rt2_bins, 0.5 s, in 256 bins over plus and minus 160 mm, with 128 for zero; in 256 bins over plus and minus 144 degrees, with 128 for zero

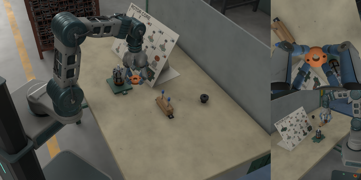R 376 -272 151, 1 -1 -100, 22 97 -1, 50, tips 0 -34 156, 35 0 157, 0 35 157, -34 0 157. Base. Camera -470 -880 1024, 60 43 -67, 58 -81 0

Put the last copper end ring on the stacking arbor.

0 160 217 134 128 128 138 199 128 128 128 128 128 128 128 128 128 128 128 128 128 128 128
